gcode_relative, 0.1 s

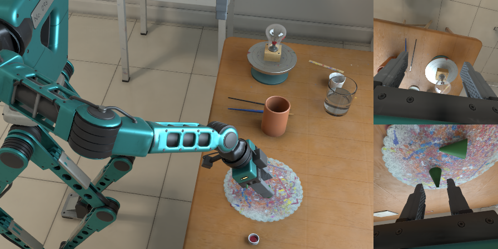R 665 -191 49, 57 9 -82, -13 99 2, 40. L 497 224 270, 0 0 -100, 0 100 0, 94. Camera 598 -942 1039, -12 67 -73, 99 17 0

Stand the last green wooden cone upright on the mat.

T1 G91 G1 X-2.0 Y-0.4 Z2.9 A0.1 B1.9 C-3.7 S40.1
